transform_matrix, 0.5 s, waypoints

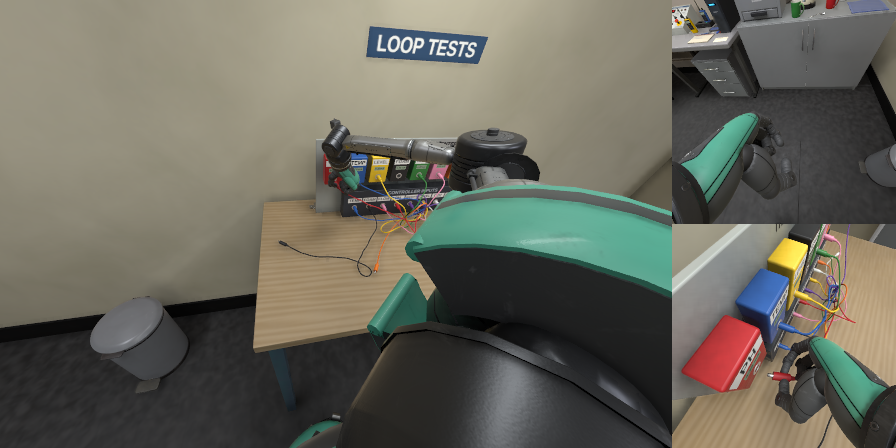R 483 -610 165, 52 0 -85, -57 -75 -34, 0, tips 15 35 107, 21 56 108, 7 45 62, -10 43 55, -22 42 51. L 423 416 176, 37 -26 -89, -25 -95 17, 10, tips 18 -29 106, 18 -65 108, 6 -44 74, -10 -41 66, -22 -39 60. Base. Head -52 37. Camera 87 -68 560, 45 -63 -64, -78 -62 6
right matrix: 0.636 -0.567 0.523 0.483 -0.664 -0.748 -0.003 -0.610 0.393 -0.345 -0.853 0.165; gripper: 0.000; thumb: 0.015 0.035 0.107; index: 0.021 0.056 0.108; middle: 0.007 0.045 0.062; ring: -0.010 0.043 0.055; little: -0.022 0.042 0.051
left matrix: 0.895 -0.251 0.370 0.423 -0.159 -0.952 -0.261 0.416 0.417 0.175 -0.892 0.176; gripper: 0.010; thumb: 0.018 -0.029 0.106; index: 0.018 -0.065 0.108; middle: 0.006 -0.044 0.074; ring: -0.010 -0.041 0.066; little: -0.022 -0.039 0.060
base: 0.000 0.000 0.000
head: -0.902 0.644

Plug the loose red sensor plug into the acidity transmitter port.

right matrix: 0.605 -0.600 0.523 0.485 -0.691 -0.722 -0.029 -0.616 0.395 -0.344 -0.852 0.164; thumb: 0.019 0.044 0.102; index: 0.021 0.047 0.104; ring: -0.010 0.044 0.055
left thumb: 0.018 -0.030 0.107; middle: 0.006 -0.043 0.074; ring: -0.010 -0.041 0.065; little: -0.021 -0.039 0.060
head: -0.900 0.644
